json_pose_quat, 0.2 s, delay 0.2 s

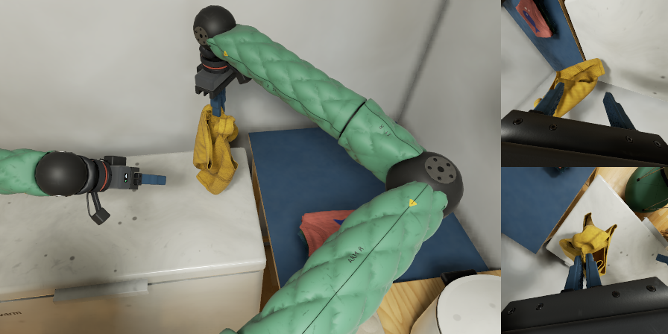R 791 -301 367, 0 0 -100, -86 52 0, 7. L 645 -138 276, 48 -61 -63, 43 79 -43, 70. Camera 49 -334 945, 69 -5 -73, -4 -100 3
{"right": {"position": [0.791, -0.301, 0.367], "rotation": [0.000, -0.492, 0.870, 0.000], "gripper": 0.007}, "left": {"position": [0.645, -0.138, 0.276], "rotation": [0.314, 0.141, 0.893, -0.290], "gripper": 0.070}}

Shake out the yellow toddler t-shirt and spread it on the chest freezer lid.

{"right": {"position": [0.790, -0.301, 0.367], "rotation": [0.000, -0.406, 0.914, 0.002], "gripper": 0.005}, "left": {"position": [0.657, -0.140, 0.284], "rotation": [0.217, -0.138, 0.889, -0.378]}}
